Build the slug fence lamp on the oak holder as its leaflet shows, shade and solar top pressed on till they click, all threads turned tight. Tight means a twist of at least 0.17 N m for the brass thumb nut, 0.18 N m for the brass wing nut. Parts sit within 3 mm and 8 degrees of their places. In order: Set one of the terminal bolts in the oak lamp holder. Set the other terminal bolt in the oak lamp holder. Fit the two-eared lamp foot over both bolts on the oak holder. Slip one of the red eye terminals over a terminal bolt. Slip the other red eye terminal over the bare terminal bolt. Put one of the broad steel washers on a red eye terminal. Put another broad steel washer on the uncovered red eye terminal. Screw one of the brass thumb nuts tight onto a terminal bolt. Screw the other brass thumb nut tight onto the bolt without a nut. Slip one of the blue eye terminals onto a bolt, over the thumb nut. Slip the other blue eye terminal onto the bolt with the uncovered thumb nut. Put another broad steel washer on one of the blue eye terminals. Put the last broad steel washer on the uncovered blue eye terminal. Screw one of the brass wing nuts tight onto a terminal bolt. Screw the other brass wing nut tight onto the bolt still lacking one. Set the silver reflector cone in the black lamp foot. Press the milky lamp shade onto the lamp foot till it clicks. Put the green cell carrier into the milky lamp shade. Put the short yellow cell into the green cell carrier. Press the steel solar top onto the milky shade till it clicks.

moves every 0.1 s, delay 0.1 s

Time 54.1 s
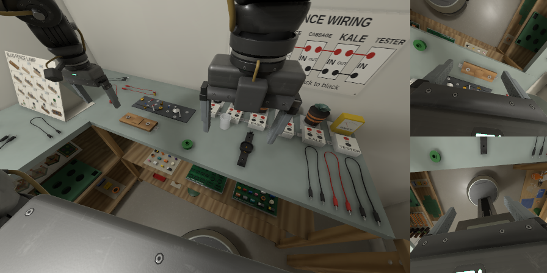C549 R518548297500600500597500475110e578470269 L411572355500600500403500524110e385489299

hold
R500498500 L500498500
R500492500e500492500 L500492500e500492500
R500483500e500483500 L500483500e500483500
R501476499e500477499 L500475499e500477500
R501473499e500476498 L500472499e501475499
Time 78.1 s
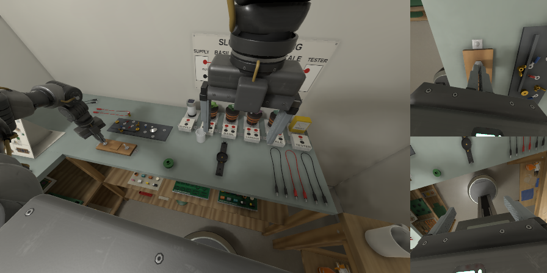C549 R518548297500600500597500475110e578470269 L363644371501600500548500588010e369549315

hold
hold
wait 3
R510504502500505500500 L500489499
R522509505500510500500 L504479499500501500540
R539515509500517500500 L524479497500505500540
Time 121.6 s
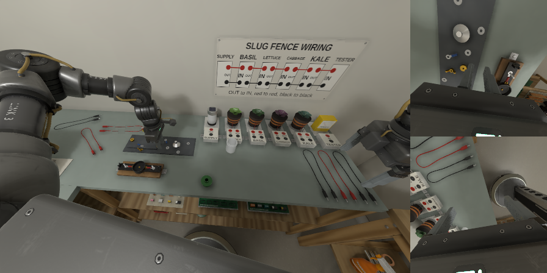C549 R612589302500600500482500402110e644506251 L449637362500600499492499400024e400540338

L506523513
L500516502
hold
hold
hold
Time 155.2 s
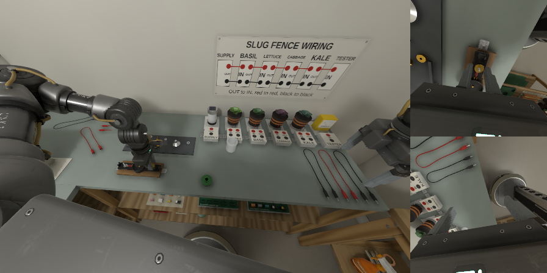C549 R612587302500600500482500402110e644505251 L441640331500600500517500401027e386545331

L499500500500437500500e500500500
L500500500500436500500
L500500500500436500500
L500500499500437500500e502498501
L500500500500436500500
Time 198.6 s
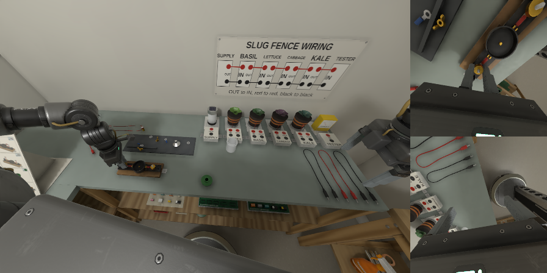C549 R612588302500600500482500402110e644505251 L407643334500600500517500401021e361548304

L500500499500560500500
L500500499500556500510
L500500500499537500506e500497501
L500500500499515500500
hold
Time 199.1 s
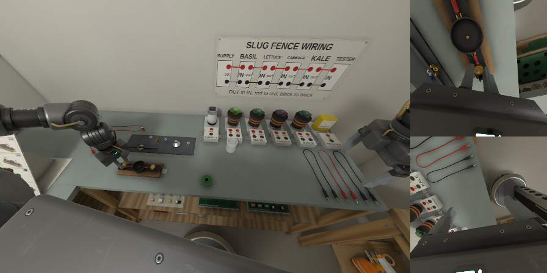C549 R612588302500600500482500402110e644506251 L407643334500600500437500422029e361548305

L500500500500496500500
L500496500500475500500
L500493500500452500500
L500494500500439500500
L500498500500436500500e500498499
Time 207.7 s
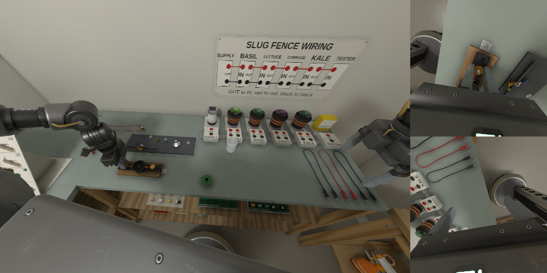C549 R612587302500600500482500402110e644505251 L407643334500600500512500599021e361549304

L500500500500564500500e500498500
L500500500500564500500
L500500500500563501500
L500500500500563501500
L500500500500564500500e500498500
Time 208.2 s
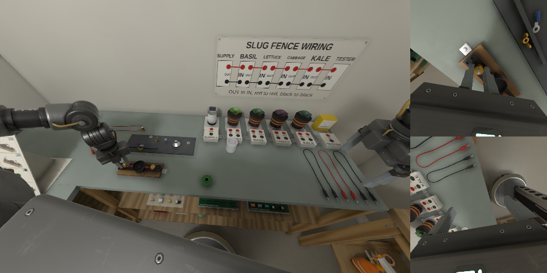C549 R612588302500600500482500402110e644505251 L407644334500600500595500533021e361549305

L500500500500564500500
L500500500500563500500
L500500500500564500500e501498501
L500500500500564500500
L500500500500564500500
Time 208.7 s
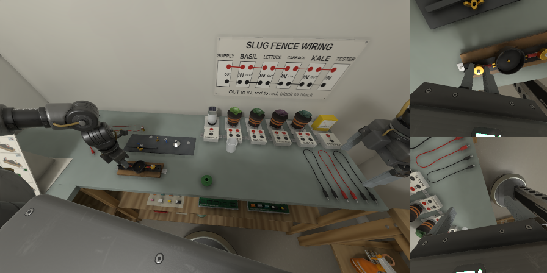C549 R612588302500600500482500402110e644505251 L407644334500600500571500429021e361548305

L500500500500564500500
L500500500500563500500e500499500
L500500500500564500500
L500500500500564500500
L500500500500560500510e501497501
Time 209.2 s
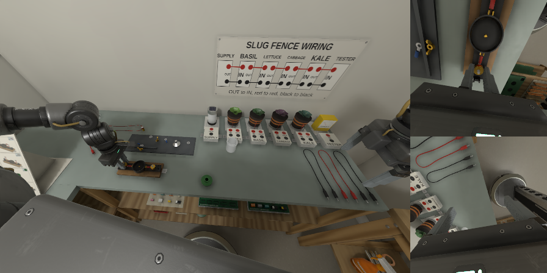C549 R612588302500600500482500402110e644505251 L407644334500600500467500406021e361548305

L500500500500539500506
hold
hold
L500499500500496500500
L500495500500475500500
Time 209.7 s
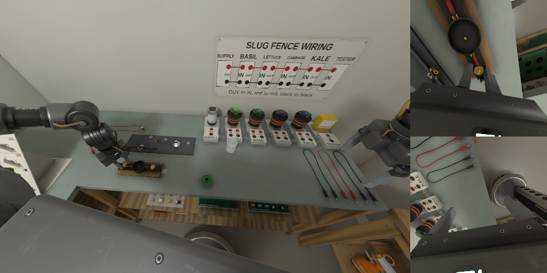C549 R612588302500600500482500402110e644505251 L407644334500600500438500421027e362548305

L500491500500452499500
L500492499500440499500
L500496499500437500500e499498498
L500499500500437500500e500498500
L500500501500436500500
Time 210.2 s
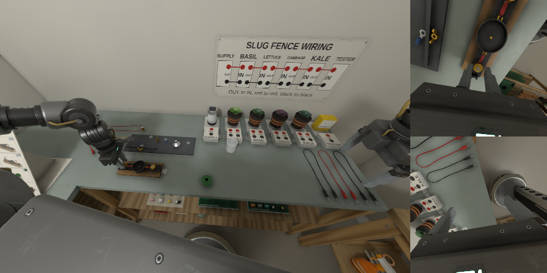C549 R612588302500600500482500402110e644505251 L407641334500600500530500405027e361547304

L500500500500435500500
L500500500500436500500
L500500500500436500500e500499500
L500500500500437500500
L500500500500436500500
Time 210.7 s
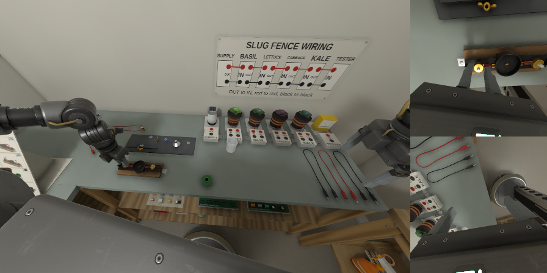C549 R612588302500600500482500402110e644505251 L407641334500600500599500486027e361548304

L500500500500437500500
L500500500500436500500e500500500
L500501500500437500500
L500505500500435500500
L500508500500436500500e501502502
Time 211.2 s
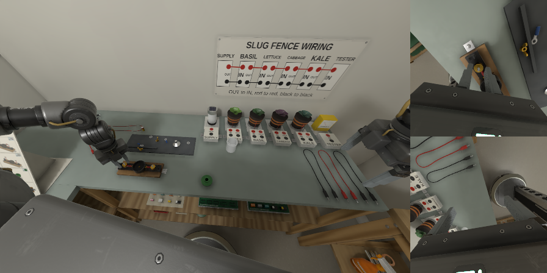C549 R612588302500600500482500402110e644505251 L407642334500600500556500583027e361549304

L500507500500436500500e503500503
L500503499500437500500e502499502
L500500500500436500500
L500499500500440500473
L500500500500461500500
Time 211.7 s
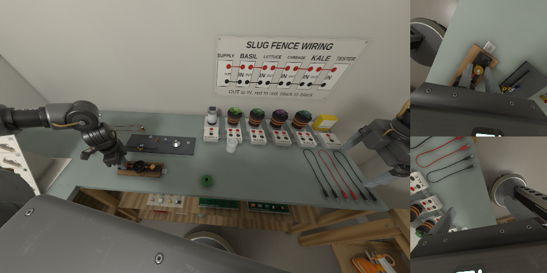C549 R612587302500600500482500402110e644505251 L407643334499600500452500588027e361549305

hold
L500500500500497500500
hold
hold
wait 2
L500500500500525500500
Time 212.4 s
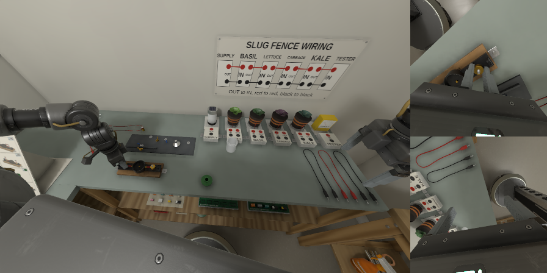C549 R612587302500600500482500402110e644505251 L407644334499600500440500580021e361549305

L500500500500550500500e500499500
L500500500500563500500
L500500500500563500500
L500500500500564500500e501498500
L500500500500561500500
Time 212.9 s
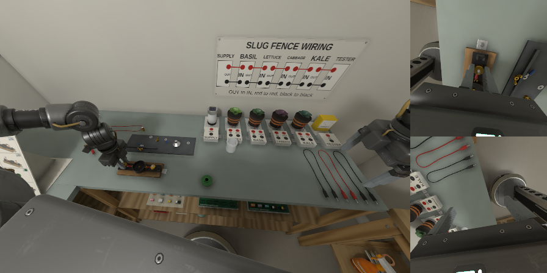C549 R612588302500600500482500402110e644505251 L407644334500600500534500594021e361549304

L500500500500547500500
L500500500500532500500
L500500500500524500500
L500500500500522500500
L500500500500521500500
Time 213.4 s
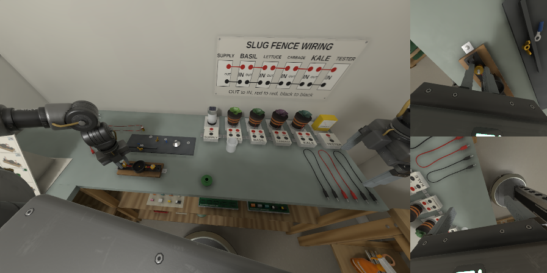C549 R612587302500600500482500402110e644505251 L407644334500600500582500557021e361549304

L500500500500523500500
L500500500500537500500e501497501
L500500500500553500500
L500500500500562500500
L500500500500564500500
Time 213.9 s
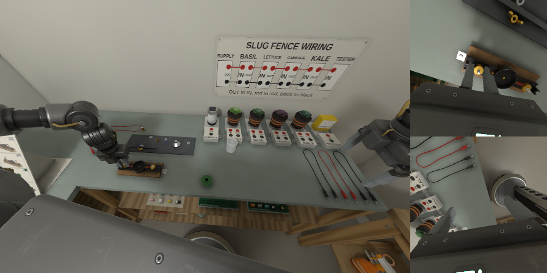C549 R612588302500600500482500402110e644505251 L407644334500600500599500489021e361549305

L500500500500564500500e500498500
L500500500500564500500
L500500500500564500500
L500500500500564500500
L500500500500563500500e501497501
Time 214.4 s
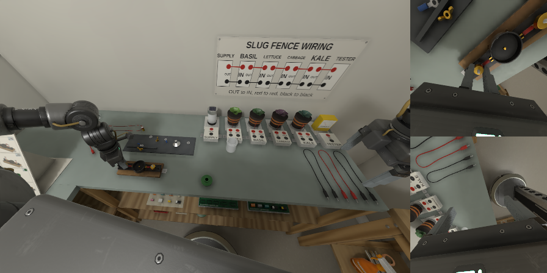C549 R612587302500600500482500402110e644505251 L407644334500600500533500406021e361548305

L500500500500564500500
L500500500500564500500
L500500500500560500510
L500500500500539500507
L500500500500516500500
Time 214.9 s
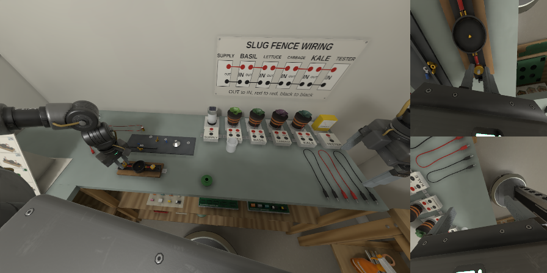C549 R612587302500600500482500402110e644505251 L407644334500600500439500421029e361548305

hold
L500499500500496500500
L500494500500475500500e498495498
L500490500500452500500e499495498
L500492500500440500500e499497498
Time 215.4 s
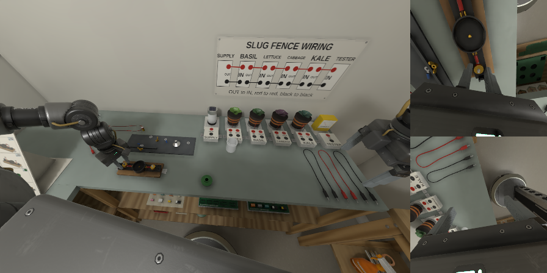C549 R612588302500600500482500402110e644505251 L407642334500600500466500406028e361547305

L500497499500437500500e500500499
L500500499500436500500
L500501500500436500500
L500500500500436500500
L500500500500437500500e499499499
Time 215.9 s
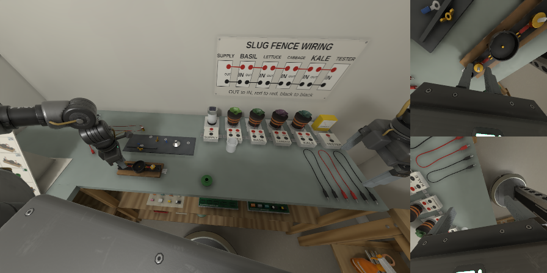C549 R612588302500600500482500402110e644505251 L407641334500600500569500428028e361548304

L500500500500437500500
L500499500501436500500
L500500500500436500500
L500500500500436500500e500498500
L500500500500437500500
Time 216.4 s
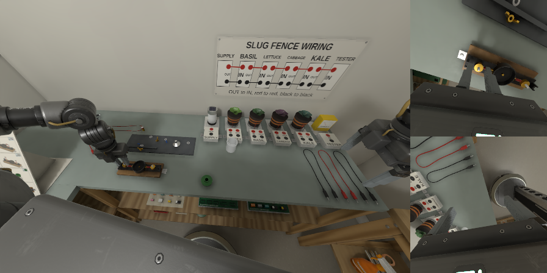C549 R612588302500600500482500402110e644505251 L407641334500600500595500531028e361548304

L500500500500437500500
L500505500500436500500
L500508500500436500500
L500507500500436500500e503501503
L500503500500436500500e502499502
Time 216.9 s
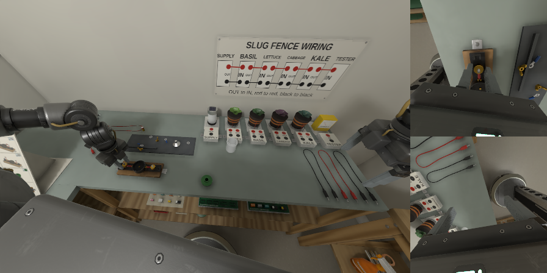C549 R612588302500600500482500402110e644505251 L407644334500600500515500599028e361549304

L500500500500436500500
L500500499500440500473
L500499500500460500500
L500500499500483500500
hold
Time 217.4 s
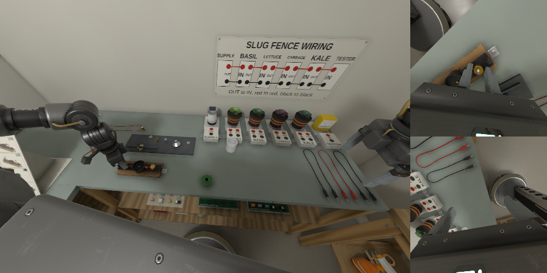C549 R612587302500600500482500402110e644505251 L407643334499600500440500580021e361549304

hold
hold
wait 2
L500500500500525500500
L500500500500550500500e502498501
L500500500500562500500
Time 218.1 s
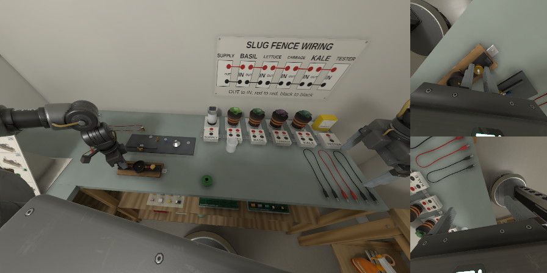C549 R612587302500600500482500402110e644505251 L407643334500600501468499595021e361549304

L500500500500564500500
L500500500500564500500e502497501
L500500500500564500500
L500500500500565500500
L500500499500565501500
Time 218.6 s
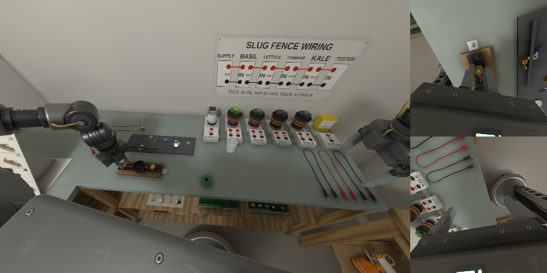C549 R612588302500600500482500402110e644505251 L407644334500600500572499570021e361548304

L500500499500563501500
L500500499500563500500
L500500500500563500500e502499501
L500500500500565500500
L500500500500564500500
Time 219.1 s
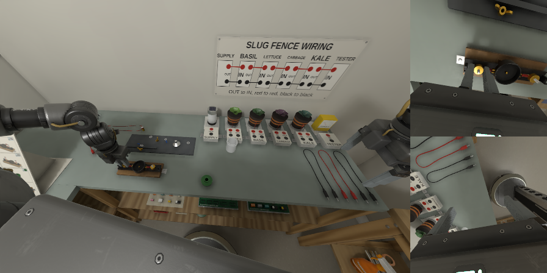C549 R612587302500600500482500402110e644505251 L407643334500600500594500467021e361548304

L500500500500564500500e501498501
L500500500500564500500
L499500500500564500500
L499500500500564500500
L499500500500564500500e501497501
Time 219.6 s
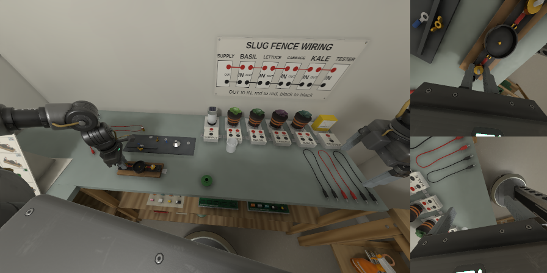C549 R612588302500600500482500402110e644505251 L407644334501600499512499401021e361548304

L500500500501564501500
L500500500501559501510
L500500500500539500506
L500500500500516500500
hold
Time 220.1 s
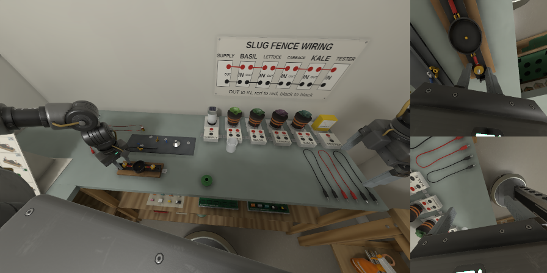C549 R612588302500600500482500402110e644505251 L407644334500600500437500422027e361548305

L500499500500496500500
L500495500500475500500
L500491500500452500500e499496498
L500493499500439500500e500496499
L500497500500437500500e499499499
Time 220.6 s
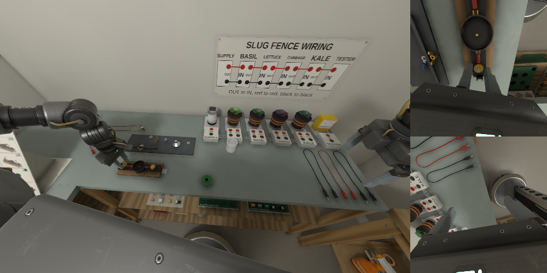C549 R612588302500600500482500402110e644505251 L407641334500600500487500401027e361547304

L500499500500436500500
L500500500500436500500
L500500500500436500500e500499500
L500500500500436500500
L500500500500437500500
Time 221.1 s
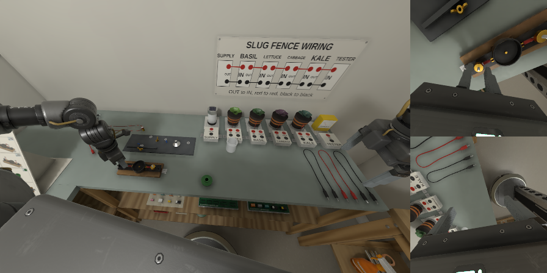C549 R612588302500600500482500402110e644505251 L407641334500600500583500445027e361547304

L500500500500437500500
L500500500500436500500e499499499
L500500500501436500500
L500499500501437500500
L500500499500436500500
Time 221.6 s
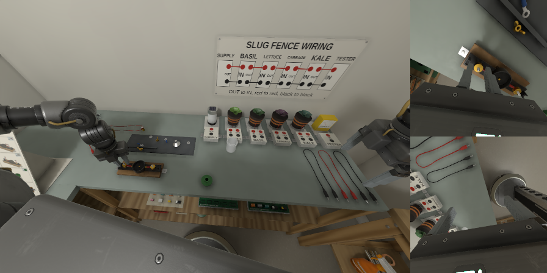C549 R612587302500600500482500402110e644505251 L407641334500600501587500550027e361548304

L500505500500436500500e501500502
L500509500500435500500e504500505
L500507501500436500500
L500503500500437499500
L500500499500436500500
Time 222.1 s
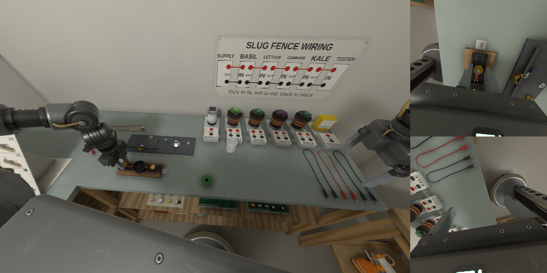C549 R612588302500600500482500402110e644505251 L407644334500600500492500600027e361549304

L500499499500440500473
L500500500500461500500
L500500500500484500500
L500500500500497500500
hold
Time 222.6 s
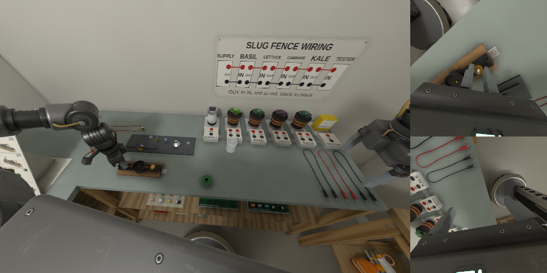C549 R612588302500600500482500402110e644505251 L407644334500600500440500580021e361550304

hold
L500500500500525500500e500496500
L500500500500550500500
L500500500500563500500
L500500500500561500500
L500500500500547500500e500498500
